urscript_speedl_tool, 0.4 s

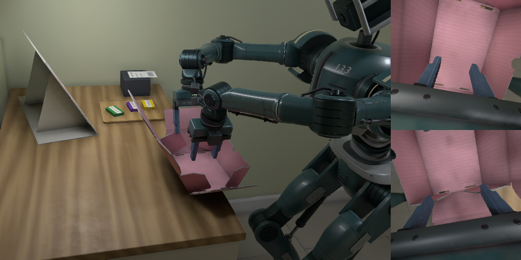R 32 570 1181, 7 96 -25, -95 -1 -32, 87. L 67 588 1054, -9 96 26, 95 1 32, 53. Base. Camera 1464, 3 44 90, 100 -7 0

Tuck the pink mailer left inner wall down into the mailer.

speedl(in_tool([0.000, 0.000, 0.000, 0.00, 0.00, 0.00]), a=5) # right
rq_move(52) # right
speedl(in_tool([-0.100, 0.010, -0.094, 0.00, -0.10, -0.03]), a=5) # left
rq_move(25) # left
set_base([0.000, 0.000, 0.000])
